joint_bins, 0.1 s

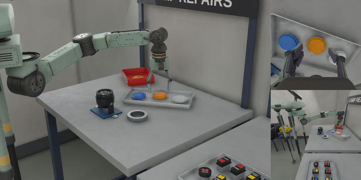R joints -45 101 84 82 -100 -97 -113, 804 29 54, 0 0 -100, 97 -26 0, 79. Torso joints 618. Base. Camera 274 -1301 615, 28 89 -37, 95 -31 -3

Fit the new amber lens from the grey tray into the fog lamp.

128 127 129 128 129 129 128 168 128 128 128 128
